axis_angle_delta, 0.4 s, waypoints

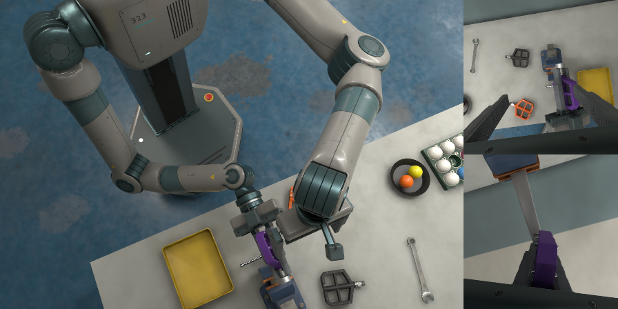R 757 -100 251, 98 -21 0, 19 89 41, 18. L 727 -28 373, 21 -4 -98, -21 -98 0, 128. Camera 700 -204 1196, -26 18 -95, 58 82 0

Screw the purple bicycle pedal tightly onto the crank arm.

right position: 0.0 0.1 0.2; rotation: 0.98 -0.20 0.00 62.3; gripper: 0.0
left position: 0.0 0.0 0.0; rotation: 0.66 0.75 0.04 0.5
